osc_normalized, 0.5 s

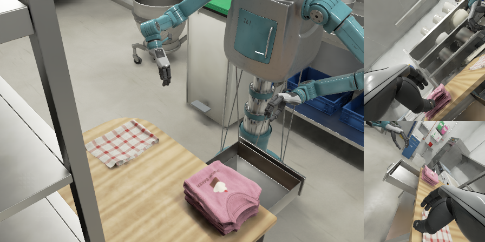R 473 -181 989, 1 4 -100, 36 93 4, 38, tips 15 21 124, 21 73 125, 4 73 125. L 296 252 951, 78 -4 -62, -62 4 -78, 37, tips 15 -21 124, 21 -73 125, 4 -73 125. Base. Camera 1335 882 1848, -53 -58 -62, -74 67 0

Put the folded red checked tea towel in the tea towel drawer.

[0.041, 0.084, -0.104, -0.007, -0.005, -0.210, 0.21, 0.000, 0.000, 0.000, 0.000, 0.000, 0.000, 0.000, 0.000, 0.000, 0.213, -0.294, 0.001, -0.002, 0.482, 0.005, 0.22, 0.000, 0.000, 0.000, 0.000, 0.000, 0.000, 0.000, 0.000, 0.000, 0.000, 0.000, 0.000]
